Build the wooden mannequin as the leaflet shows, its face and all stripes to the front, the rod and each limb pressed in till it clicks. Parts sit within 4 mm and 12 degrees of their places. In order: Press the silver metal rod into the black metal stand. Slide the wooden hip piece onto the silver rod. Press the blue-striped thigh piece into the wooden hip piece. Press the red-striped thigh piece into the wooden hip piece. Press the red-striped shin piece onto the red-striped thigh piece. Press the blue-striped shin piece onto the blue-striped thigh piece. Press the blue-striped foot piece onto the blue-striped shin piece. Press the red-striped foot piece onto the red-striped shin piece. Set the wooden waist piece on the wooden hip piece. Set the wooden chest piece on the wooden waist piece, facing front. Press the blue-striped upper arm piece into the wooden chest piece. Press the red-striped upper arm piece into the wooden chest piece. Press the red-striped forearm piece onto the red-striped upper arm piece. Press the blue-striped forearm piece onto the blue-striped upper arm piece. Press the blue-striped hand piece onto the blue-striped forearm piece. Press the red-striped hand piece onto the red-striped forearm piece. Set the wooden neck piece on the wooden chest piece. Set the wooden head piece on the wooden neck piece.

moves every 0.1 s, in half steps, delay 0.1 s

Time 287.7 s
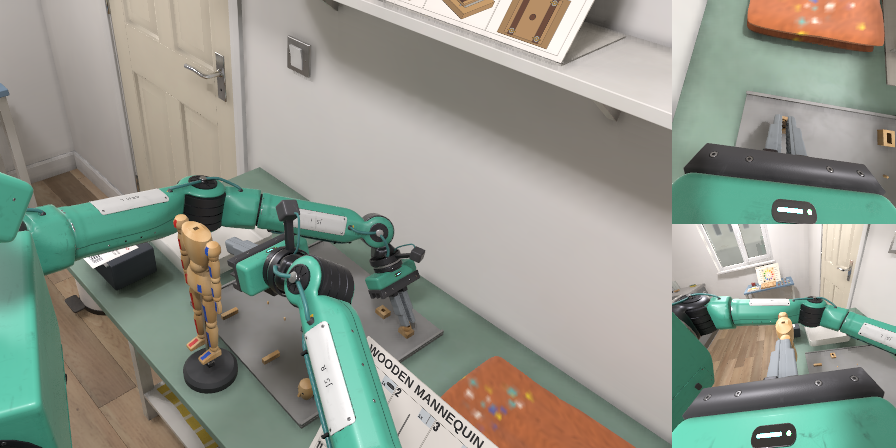C536 R464652443436528572574500567000e519662316 L550742491538581456423501436007e437681509

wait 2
L499480498
L497458499
L488434497
L476422496
L460414495
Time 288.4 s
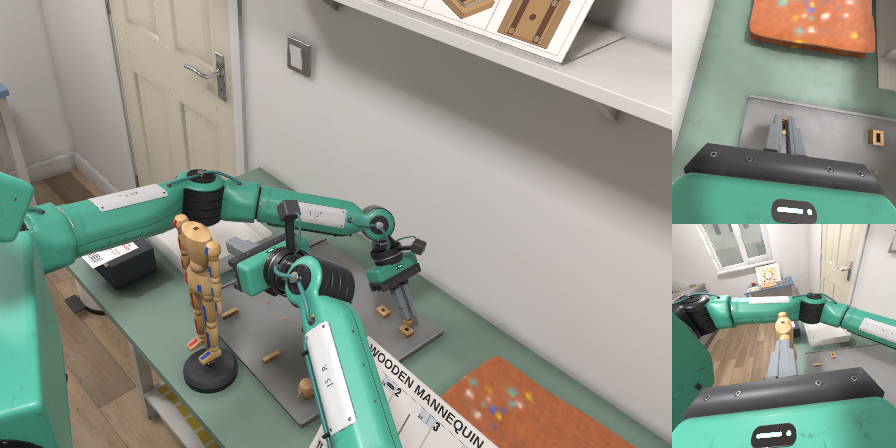C536 R464652443436527572574500567000e519662316 L549733491538581456424501436007e434675514

L446408492
L436410490498498501500
L432412488
L428414488e445456537
L428414488
